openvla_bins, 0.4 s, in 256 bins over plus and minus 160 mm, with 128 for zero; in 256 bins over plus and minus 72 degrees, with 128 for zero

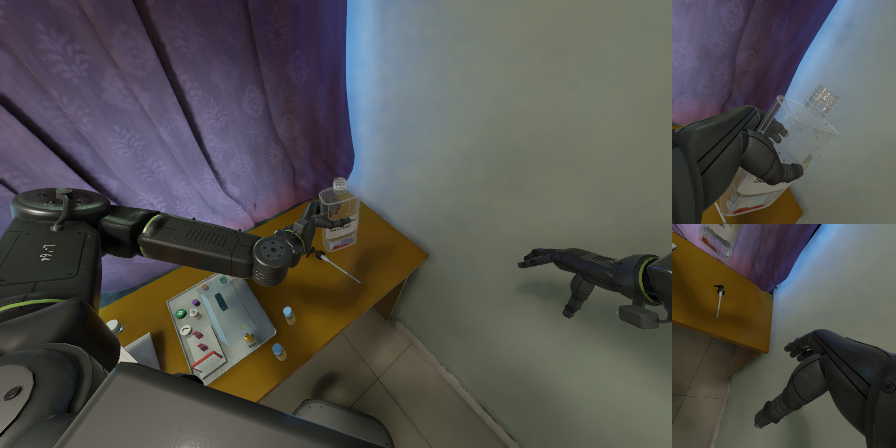R 383 114 438, 0 66 75, -25 -73 64, 81, tips 13 -10 103, 17 90 104, 3 89 105, -10 90 102, -23 86 86. L 13 -25 549, 90 -8 42, 35 70 -62, 43, tips 13 -14 105, 17 -71 107, 3 -70 106, -11 -69 102, -23 -70 92. Base. Head 14 49. Camera 1530, 0 -66 -75

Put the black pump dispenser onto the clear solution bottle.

128 128 128 128 128 128 253 128 128 128 128 128 128 128 128 128 128 128 128 128 128 128 128 128 128 128 128 128 91 128 128 128 128 128 128 128 128 128 128 128 128 128 128 128 135 116 149 128 128
